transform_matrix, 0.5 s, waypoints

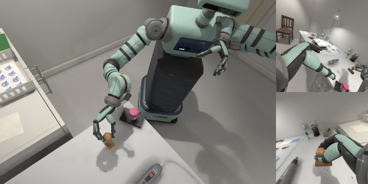R 712 -384 142, 77 37 -52, 44 -90 1, 22, tips 13 20 104, 18 53 105, 3 55 106. L 444 -41 317, 51 -75 -42, -83 -55 -3, 81, tips 13 10 103, 18 -89 104, 3 -89 105. Camera 909 -334 719, -58 7 -81, -6 99 13
right matrix: 0.463 0.439 0.770 0.712 0.234 -0.898 0.372 -0.384 0.855 0.008 -0.519 0.142; gripper: 0.022; thumb: 0.013 0.020 0.104; index: 0.018 0.053 0.105; middle: 0.003 0.055 0.106
left matrix: 0.213 -0.834 0.509 0.444 -0.363 -0.551 -0.751 -0.041 0.907 -0.025 -0.420 0.317; gripper: 0.081; thumb: 0.013 0.010 0.103; index: 0.018 -0.089 0.104; middle: 0.003 -0.089 0.105

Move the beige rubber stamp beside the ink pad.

right matrix: 0.415 0.598 0.686 0.618 0.315 -0.802 0.508 -0.330 0.854 0.006 -0.521 0.162; gripper: 0.007; thumb: 0.015 0.048 0.094; index: 0.017 0.038 0.099; middle: 0.004 0.043 0.101
left matrix: 0.212 -0.833 0.510 0.444 -0.362 -0.552 -0.751 -0.041 0.908 -0.026 -0.419 0.316
